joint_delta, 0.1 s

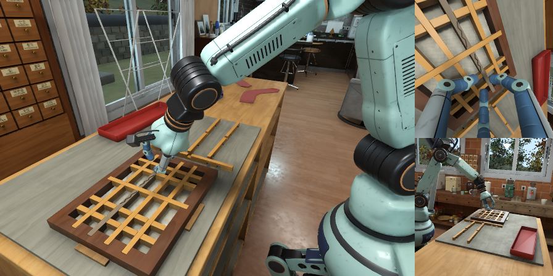R joints -31 9 107 -41 38 114, 484 190 947, 47 -10 -88, 47 -81 34, 24, tips 0 -20 147, 18 10 147, -18 10 147. Torso joints 151. Base. Camera 190 555 1275, 35 -80 -49, -91 -42 3

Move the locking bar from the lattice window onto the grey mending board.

R487521507441448592501t500500500i500500500m500500500
